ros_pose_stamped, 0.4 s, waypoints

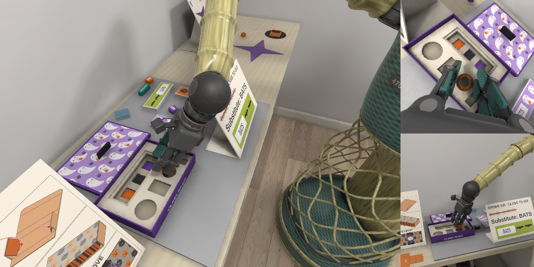R 820 61 90, 52 0 -86, 0 -100 0, 36. Base. Camera 760 438 561, -7 -70 -71, -99 12 -2
pose: {position: {x: 0.8198, y: 0.0607, z: 0.0896}, orientation: {x: -0.963, y: -0.001, z: -0.269, w: 0.001}}
gripper: {position: 0.0361}
base: {forward: 0.0000, left: 0.0000, turn_left: 0.000}

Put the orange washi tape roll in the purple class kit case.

pose: {position: {x: 0.8204, y: 0.0603, z: 0.0749}, orientation: {x: -0.963, y: -0.001, z: -0.269, w: 0.001}}
gripper: {position: 0.0005}
base: {forward: 0.0003, left: 0.0000, turn_left: 0.000}
